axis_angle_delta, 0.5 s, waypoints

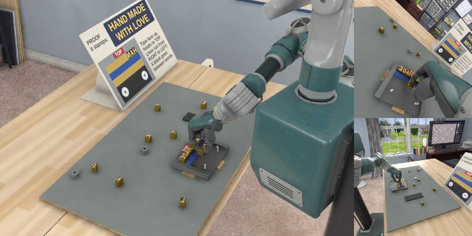R 391 -44 63, 0 -1 -100, 96 27 0, 6, tips 15 31 124, 16 59 126, 6 44 65, -10 42 58, -22 41 53. Camera -283 707 885, 59 -57 -58, -70 -72 0

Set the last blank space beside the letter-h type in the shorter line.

position: 0.1 -0.8 -1.1; rotation: 0.54 -0.62 0.57 2.6; gripper: 0.0; thumb: 0.0 0.3 -0.1; index: 0.1 -0.5 -0.2; middle: 0.0 0.0 0.2; ring: 0.0 -0.1 0.2; little: 0.1 -0.1 0.2
